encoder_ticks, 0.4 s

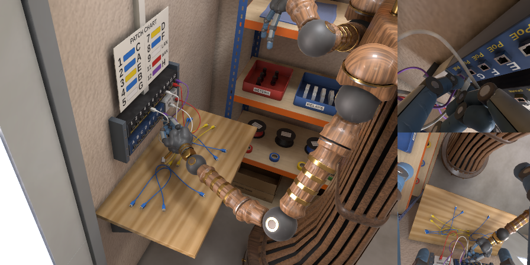R joints -72 104 57 136 -132 -113 -138, 355 -165 592, -19 15 -97, 43 90 5, 195, tips 0 -110 179, 109 0 179, 0 109 179, -109 0 179. L joints 72 36 -104 95 -21 11 -37, 769 86 211, 75 -67 3, 66 75 5, 0, tips 0 -21 146, 12 -1 181, 0 24 105, -14 -1 182. Torso joints 479. Base. Camera 266 1226 1254, 22 -72 -66, -94 -34 5
1223,3229,2699,3597,547,766,476,195,0,-110,179,109,0,179,0,109,179,-109,0,179,2865,2462,861,3129,1805,2171,1632,0,0,-21,146,12,-1,181,0,24,105,-14,-1,182,479,0,0,2048

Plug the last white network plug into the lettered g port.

1224,3229,2700,3597,547,766,476,195,0,-110,179,109,0,179,0,109,179,-109,0,179,2866,2462,860,3130,1805,2170,1632,0,0,-26,140,-1,-3,173,0,25,111,3,1,173,479,0,0,2048
